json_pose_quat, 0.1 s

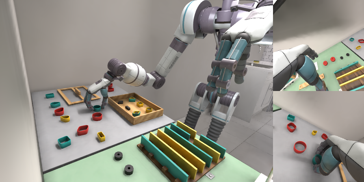R 656 -327 24, 0 0 -100, 95 -31 0, 39, tips 22 27 153, 34 87 154, 9 87 155. L 598 280 332, 0 0 -100, -100 0 0, 119, tips 22 14 152, 30 -130 154, 6 -130 154. Base. Camera 991 404 416, -61 -72 -34, -78 63 7
{"right": {"position": [0.656, -0.327, 0.024], "rotation": [0.000, 0.810, 0.586, 0.000], "gripper": 0.039, "thumb": [0.022, 0.027, 0.153], "index": [0.034, 0.087, 0.154], "middle": [0.009, 0.087, 0.155]}, "left": {"position": [0.598, 0.280, 0.332], "rotation": [0.000, 0.707, -0.707, 0.000], "gripper": 0.119, "thumb": [0.022, 0.014, 0.152], "index": [0.030, -0.130, 0.154], "middle": [0.006, -0.130, 0.154]}, "base": [0.000, 0.000, 0.000]}

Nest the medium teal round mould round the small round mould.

{"right": {"gripper": 0.023, "thumb": [0.022, 0.034, 0.152], "index": [0.033, 0.085, 0.154], "middle": [0.009, 0.083, 0.154]}, "left": {"position": [0.598, 0.280, 0.333]}}
